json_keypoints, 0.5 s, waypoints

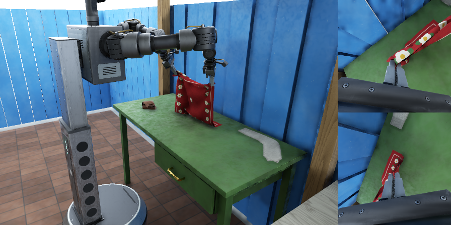R 612 -330 1087, 32 11 -94, -72 -62 -32, 3. L 616 34 1086, 52 -15 -84, -71 -62 -33, 3. Base. Camera -411 -1321 1448, 54 76 -36, 81 -58 0
{"right": {"points": [573.6, -343.0, 1199.7, 620.3, -322.7, 1090.4, 603.7, -337.0, 1083.1]}, "left": {"points": [553.7, 52.4, 1187.4, 607.4, 27.3, 1082.4, 623.7, 41.4, 1089.8]}, "base": [0.0, 0.0, 0.000]}

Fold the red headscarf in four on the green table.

{"right": {"points": [486.0, -343.0, 1120.3, 525.5, -323.8, 1008.1, 508.6, -332.8, 1002.4]}, "left": {"points": [460.0, 53.2, 1106.8, 511.7, 27.5, 1000.8, 529.7, 43.0, 1008.8]}, "base": [0.6, 0.0, 0.000]}
